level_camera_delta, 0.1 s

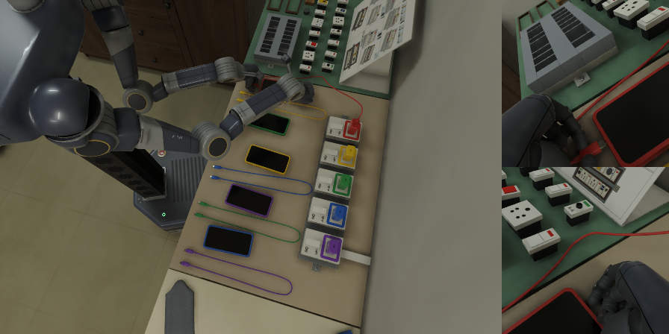R 140 916 662, -27 89 36, 94 17 29, 21, tips 17 22 106, 17 72 107, 6 43 74, -10 40 66, -22 39 59. L -19 925 708, 18 98 -7, -33 -1 -94, 1, tips 21 -34 106, 19 -55 108, 7 -46 63, -11 -43 56, -23 -42 51. Base. Camera 920, -4 93 36, 100 4 0

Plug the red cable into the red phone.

R496513497499499500503t495496503i500500500m500500499r500500500l500500499 L501500500501497501499t501489495i502510494m500500500r500499499l501500500 B500500500
